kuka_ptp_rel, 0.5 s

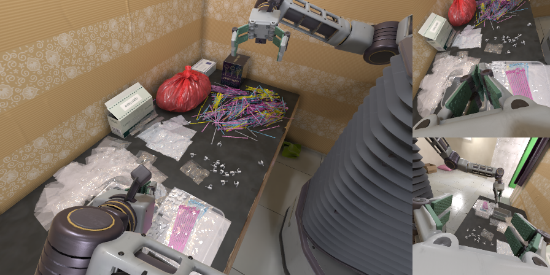R joints 34 26 -27 85 106 -86 112, 568 -53 353, -21 93 -32, 98 19 -8, 112. L joints 20 33 -5 71 79 -81 100, 631 348 162, 26 -69 -67, -94 -34 -1, 2. Torso joints 45. Camera 423 533 588, 30 -66 -69, -88 -47 7

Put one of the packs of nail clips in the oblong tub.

L: PTP_REL {A1 0.18, A2 -0.90, A3 0.04, A4 0.07, A5 -3.56, A6 4.87, A7 6.14}
L: GRIP(0.0)
